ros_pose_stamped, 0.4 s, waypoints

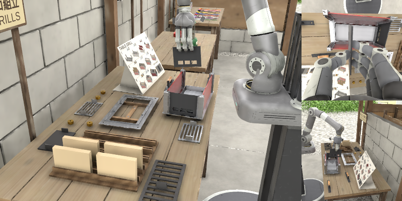R 381 -349 296, -10 14 -99, 20 97 12, 0, tips 0 -14 174, 30 7 177, 0 7 177, -30 8 177. Base. Camera 367 1271 724, 11 -90 -41, -99 -12 1
pose: {position: {x: 0.3812, y: -0.3492, z: 0.2956}, orientation: {x: -0.097, y: -0.992, z: -0.066, w: 0.054}}
gripper: {position: 0.0000}
thumb: {thumb_x: 0.0000, thumb_y: -0.0139, thumb_z: 0.1744}
index: {index_x: 0.0303, index_y: 0.0065, index_z: 0.1772}
middle: {middle_x: 0.0000, middle_y: 0.0073, middle_z: 0.1769}
ring: {ring_x: -0.0303, ring_y: 0.0078, ring_z: 0.1771}
base: {forward: 0.0000, left: 0.0000, turn_left: 0.000}

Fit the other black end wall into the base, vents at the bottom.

pose: {position: {x: 0.3295, y: -0.4344, z: 0.2778}, orientation: {x: -0.101, y: -0.991, z: -0.061, w: 0.060}}
thumb: {thumb_x: 0.0000, thumb_y: 0.0105, thumb_z: 0.1613}
index: {index_x: 0.0303, index_y: -0.0093, index_z: 0.1693}
middle: {middle_x: 0.0000, middle_y: -0.0054, middle_z: 0.1709}
ring: {ring_x: -0.0303, ring_y: -0.0052, ring_z: 0.1710}
